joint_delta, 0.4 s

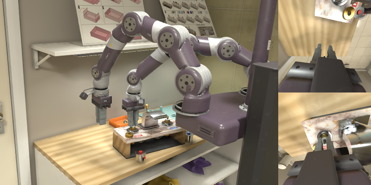R joints -46 60 14 59 0 47 50, 423 189 136, 0 0 -100, -6 -100 0, 17. L joints 21 33 30 85 0 32 -115, 450 342 171, -1 0 -100, -100 6 1, 24. Torso joints 860. Base. Camera -652 937 686, 78 -56 -29, -58 -82 4

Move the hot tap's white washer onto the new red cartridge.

R500498501502503498494513 L500500500500500500500500 B500500500
